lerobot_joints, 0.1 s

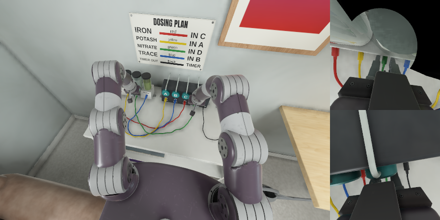R joints -16 51 7 88 -39 11 53, 596 -67 49, 43 0 -90, -1 -100 0, 28. L joints 18 59 -4 87 21 18 -36, 600 335 48, 36 0 -93, 0 -100 0, 28. Torso joints 726. Base. Camera 16 16 752, 57 12 -81, 20 -98 0
{"right_j1.pos": -15.5, "right_j2.pos": 51.5, "right_j3.pos": 7.3, "right_j4.pos": 88.3, "right_j5.pos": -39.1, "right_j6.pos": 10.6, "right_j7.pos": 53.2, "right_grip.pos": 30, "left_j1.pos": 17.7, "left_j2.pos": 59.2, "left_j3.pos": -3.9, "left_j4.pos": 87.1, "left_j5.pos": 20.7, "left_j6.pos": 18.2, "left_j7.pos": -36.3, "left_grip.pos": 30, "t1.pos": 726.1, "forward.pos": 0.0, "left.pos": 0.0, "turn_left.pos": 0.0}

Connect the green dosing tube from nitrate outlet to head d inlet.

{"right_j1.pos": -15.7, "right_j2.pos": 49.4, "right_j3.pos": 7.1, "right_j4.pos": 90.3, "right_j5.pos": -38.1, "right_j6.pos": 11.0, "right_j7.pos": 52.3, "right_grip.pos": 34, "left_j1.pos": 17.9, "left_j2.pos": 57.1, "left_j3.pos": -3.8, "left_j4.pos": 88.9, "left_j5.pos": 20.5, "left_j6.pos": 18.6, "left_j7.pos": -36.3, "left_grip.pos": 34, "t1.pos": 726.5, "forward.pos": -0.2, "left.pos": 0.0, "turn_left.pos": 0.0}
